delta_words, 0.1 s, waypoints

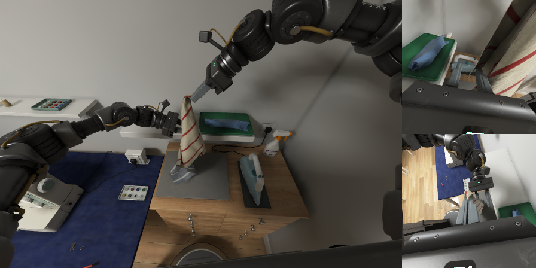R -19 216 379, -67 74 4, 6 0 100, 2. L -39 406 430, 95 31 -6, -6 0 -100, 32. Base. Head -5 45. Camera 1646, 0 71 71, 100 0 0

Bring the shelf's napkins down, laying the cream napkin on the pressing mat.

R down 1 tipaway 0 open 1 L right 0 tipaway 0 close 7 B500500500 E502500
